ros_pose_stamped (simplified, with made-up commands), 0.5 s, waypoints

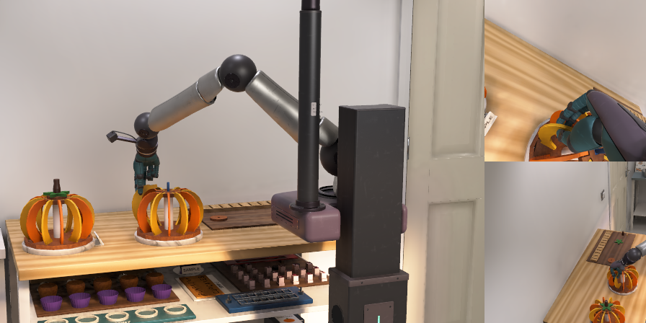R 527 444 152, -2 5 -100, 97 -23 -3, 3, tips 15 38 124, 23 56 126, 6 55 126, -10 41 61, -22 40 55. Base. Camera -1805 968 637, 93 -34 -17, -34 -94 0
pose: {position: {x: 0.5270, y: 0.4438, z: 0.1516}, orientation: {x: -0.783, y: -0.622, z: -0.007, w: 0.027}}
gripper: {position: 0.0028}
thumb: {thumb_x: 0.0147, thumb_y: 0.0376, thumb_z: 0.1243}
index: {index_x: 0.0234, index_y: 0.0556, index_z: 0.1258}
middle: {middle_x: 0.0061, middle_y: 0.0551, middle_z: 0.1256}
ring: {ring_x: -0.0098, ring_y: 0.0412, ring_z: 0.0613}
little: {little_x: -0.0216, little_y: 0.0404, little_z: 0.0555}
base: {forward: 0.0000, left: 0.0000, turn_left: 0.000}

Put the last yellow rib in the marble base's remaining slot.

pose: {position: {x: 0.5263, y: 0.4440, z: 0.1465}, orientation: {x: -0.783, y: -0.622, z: -0.007, w: 0.027}}
gripper: {position: 0.0000}
thumb: {thumb_x: 0.0156, thumb_y: 0.0426, thumb_z: 0.1235}
index: {index_x: 0.0229, index_y: 0.0532, index_z: 0.1250}
middle: {middle_x: 0.0065, middle_y: 0.0532, middle_z: 0.1248}
ring: {ring_x: -0.0100, ring_y: 0.0405, ring_z: 0.0618}
little: {little_x: -0.0213, little_y: 0.0404, little_z: 0.0554}
base: {forward: -0.0006, left: -0.0003, turn_left: 0.000}
